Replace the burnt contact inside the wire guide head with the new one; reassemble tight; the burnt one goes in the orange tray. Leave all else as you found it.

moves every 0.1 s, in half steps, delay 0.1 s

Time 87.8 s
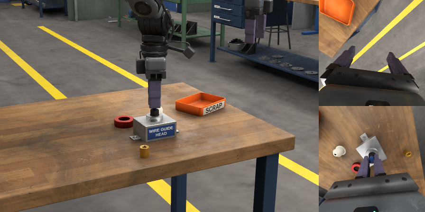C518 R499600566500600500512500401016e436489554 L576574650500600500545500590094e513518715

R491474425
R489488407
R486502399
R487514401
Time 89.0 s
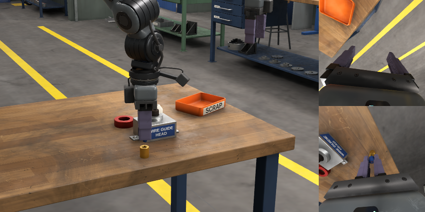C518 R494610531500600500512500401016e445489554 L576574650500600500545500590094e513517715

hold
R500504500
R499508498
R499510498
R497510497
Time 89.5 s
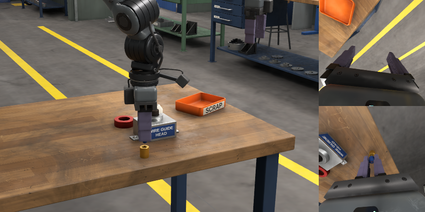C518 R494611531500600500512500401016e446490554 L576574650500600500545500590094e513518715

R499512498
R500512500
R501510502
R500510500
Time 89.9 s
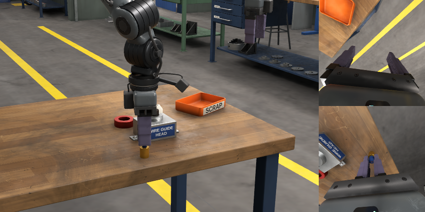C518 R494613531500600500512500401016e448491556 L576574650500600500545500590094e513518715

R500508500
hold
R500500500
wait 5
R498500501500500500516
hold
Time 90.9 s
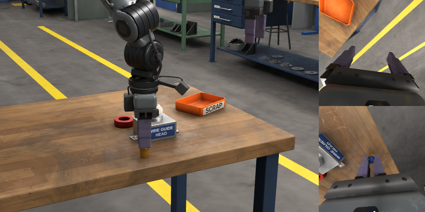C518 R494614531500600500512500401016e448492556 L576574650500600500545500590094e513518715

hold
hold
hold
hold
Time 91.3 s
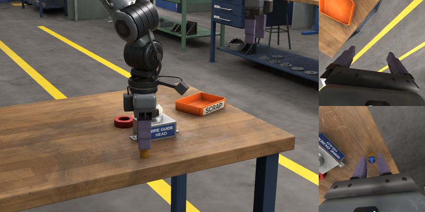C518 R494614531500600500512500401032e448492556 L576574650500600500545500590094e513518715

R500496500
R500480500
R501462502500500500504
R502446512
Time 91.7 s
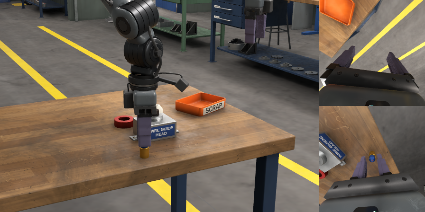C518 R494610531500600500512500401032e445489554 L576574650500600500545500590094e513517715

R503438530
R507452554
R511472574
R512488589
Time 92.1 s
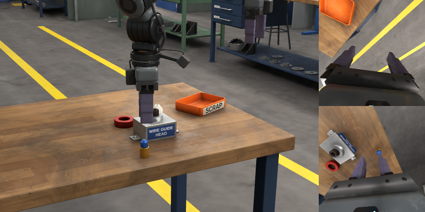C518 R496600542500600500512500401036e437485551 L576574650500600500545500590094e513518715

R512496591
R512502584
R512502578
R508500558
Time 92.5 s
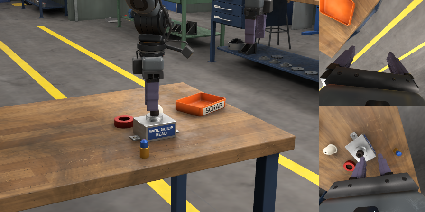C518 R499599561500600500512500401036e437488553 L576574650500600500545500590094e513518715

R505500541
R502500520
hold
hold
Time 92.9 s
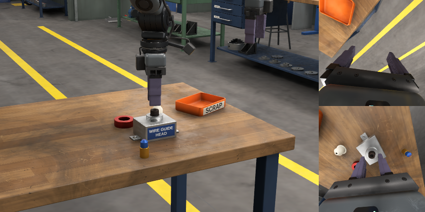C518 R499599566500600500512500401036e437489554 L576574650500600500545500590094e513517715

hold
hold
hold
R501500497
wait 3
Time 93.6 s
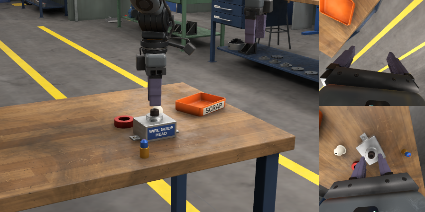C518 R499599566500600500512500401036e437489554 L576574650500600500545500590094e513518715

R501516502
R501532502
R501534502
R500528500
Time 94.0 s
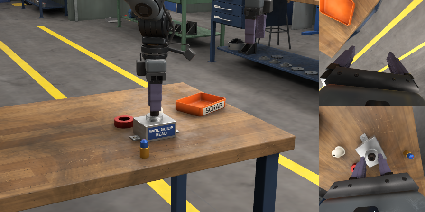C518 R499605566500600500512500401036e439491556 L576574650500600500545500590094e513518715

R499516498
hold
hold
R500500500500500500463
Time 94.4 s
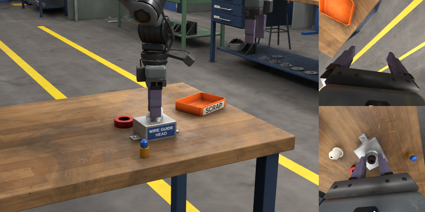C518 R499607566500600500512500401036e439492557 L576574650500600500545500590094e513517715

hold
hold
hold
hold
hold
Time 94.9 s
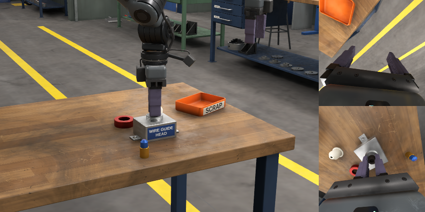C518 R499607566500600500512500401021e439492557 L576574650500600500545500590094e513518715

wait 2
R500486500
R503470503
R512462519
R527462544
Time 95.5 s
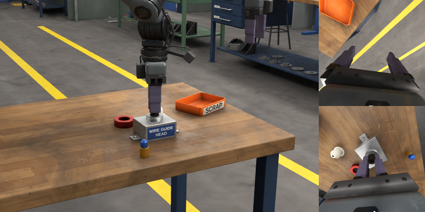C518 R500602567500600500512500401021e439491555 L575574650500600500545500590094e513518715

R541476569
R551490587e538538534
R555496594
R555498594
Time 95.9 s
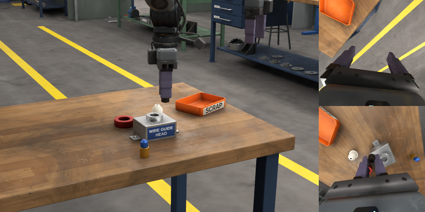C518 R509598583500600500512500401021e446497561 L576574650500600500545500590094e513518715

R557500591
R555500594
R555500594
R555504592
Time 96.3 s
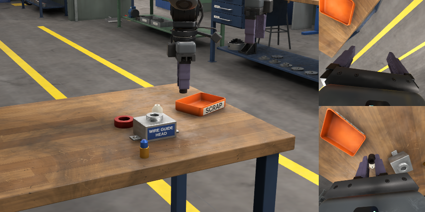C518 R522598604500600500512500401021e460504573 L576574650500600500545500590094e513518715

R550518585e552524563
R545534574
R527542546
R512538519
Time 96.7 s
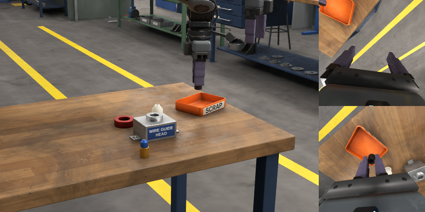C518 R532603621499600500512500401021e471508585 L576574650500600500545500590094e513518715

R503522503
hold
R500500500
hold
